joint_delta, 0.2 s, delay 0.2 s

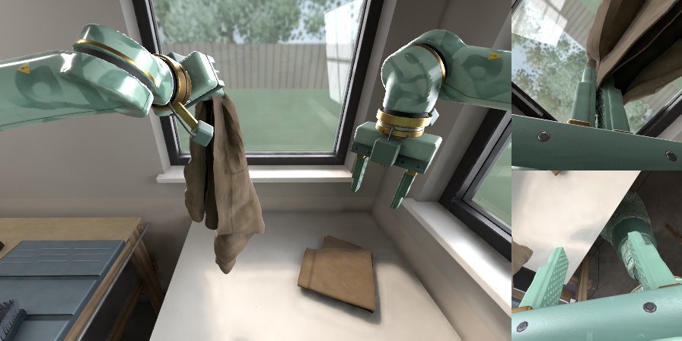R joints 121 45 -103 101 -107 117 -119, 422 -225 560, 1 0 -100, -72 -70 -1, 61. L joints 113 40 -86 115 64 -73 -58, 536 80 720, 92 -32 -23, 18 86 -47, 4. Torso joints 630. Base. Head 0 30. Camera 104 0 793, 86 0 -50, 0 -100 0

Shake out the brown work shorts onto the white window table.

L500500500501499499500496 B500500500
